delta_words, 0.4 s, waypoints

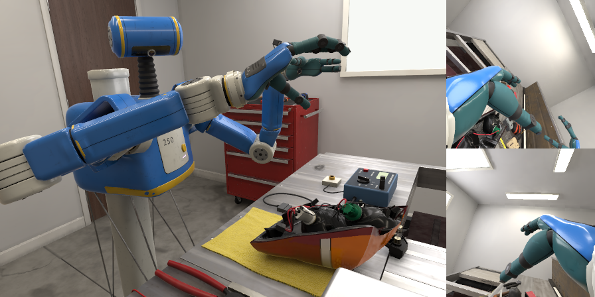R 171 33 544, 93 34 14, 36 -82 -44, 96, tips 15 -12 123, 21 106 124, 4 106 125. L 248 10 843, -15 -10 -98, -98 -12 16, 96, tips 15 12 123, 21 -106 124, 4 -106 125. Base. Camera 489, -2 27 96, 100 6 0

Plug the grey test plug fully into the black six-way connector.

R right 22 down 42 away 82 tipnear 18 ccw 25 tipleft 1i500500500m500500500 L tipaway 0 B500500500
